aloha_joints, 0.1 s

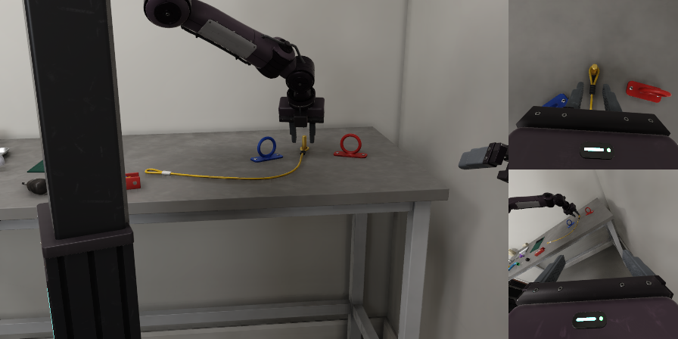R joints -1 70 -42 84 -27 52 -136, 377 -280 192, 28 90 -34, 82 -40 -40, 110. L joints 8 36 -18 61 -11 -50 -94, 496 505 47, 27 42 -87, 84 -53 0, 36. Torso joints 945. Base. Camera -165 -763 421, 36 88 -31, 92 -38 -1
[0.143, 0.624, -0.315, 1.071, -0.200, -0.866, -1.640, 0.33, -0.010, 1.219, -0.737, 1.464, -0.467, 0.912, -2.370, 1.00, 0.945, 0.000, 0.000, 0.000]

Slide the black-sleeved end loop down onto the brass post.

[0.033, 0.658, -0.188, 1.302, -0.290, -1.003, -1.605, 0.64, -0.008, 1.218, -0.738, 1.461, -0.468, 0.912, -2.372, 1.00, 0.946, 0.000, 0.000, 0.000]
